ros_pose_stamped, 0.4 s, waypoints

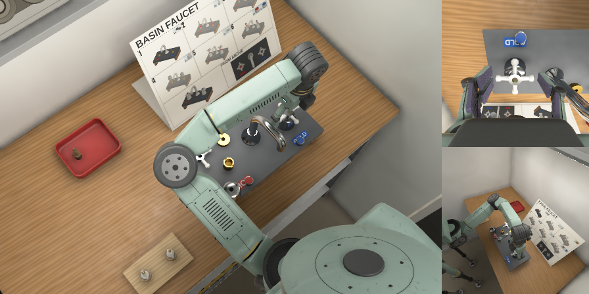R 532 -290 131, 0 0 -100, 0 100 0, 86. Base. Camera 222 269 1328, 27 -28 -92, -64 -77 5
pose: {position: {x: 0.5318, y: -0.2899, z: 0.1310}, orientation: {x: 0.002, y: -1.000, z: 0.001, w: 0.001}}
gripper: {position: 0.0859}
base: {forward: 0.0000, left: 0.0000, turn_left: 0.000}

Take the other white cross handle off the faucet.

pose: {position: {x: 0.5329, y: -0.2895, z: 0.1310}, orientation: {x: 0.003, y: -1.000, z: 0.001, w: 0.001}}
gripper: {position: 0.0619}
base: {forward: 0.0001, left: 0.0000, turn_left: 0.000}
